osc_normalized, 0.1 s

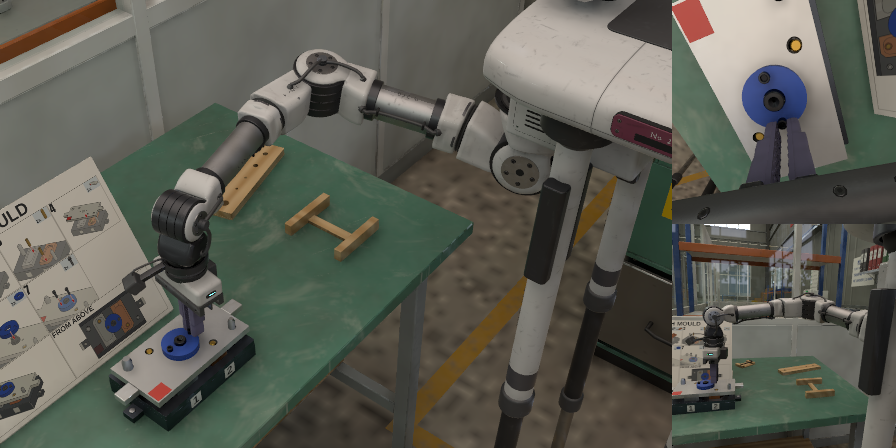R 540 484 889, 1 1 -100, 99 -11 1, 9. Base. Camera -254 1119 1935, 48 -60 -64, -78 -62 0

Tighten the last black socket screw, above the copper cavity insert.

[-0.004, 0.005, 0.000, 0.002, 0.004, -0.340, 1.00, 0.000, 0.000, 0.000]
